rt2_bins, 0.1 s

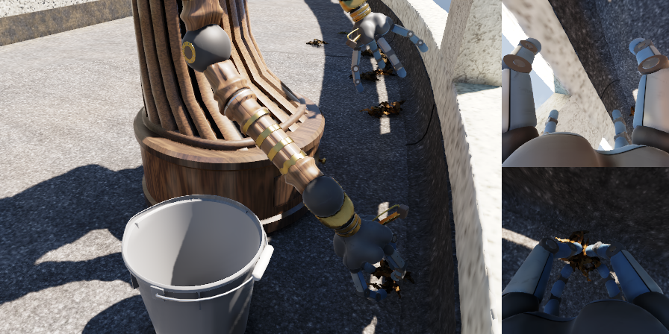R 598 -233 101, 51 34 -79, -7 -90 -44, 52, tips 0 -22 177, 14 0 177, 1 50 178, -51 -1 178. L 398 316 405, 57 14 -81, -67 -50 -55, 195, tips 0 110 179, 110 0 179, 0 -110 179, -110 0 179. Camera 679 -972 797, -45 73 -52, 85 53 0

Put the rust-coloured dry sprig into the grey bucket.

0 127 128 133 128 128 128 191 128 128 128 128 128 128 128 128 128 128 128 128 128 128 128 128 128 128 0 128 128 128 128 128 128 128 128 128 128 128 128
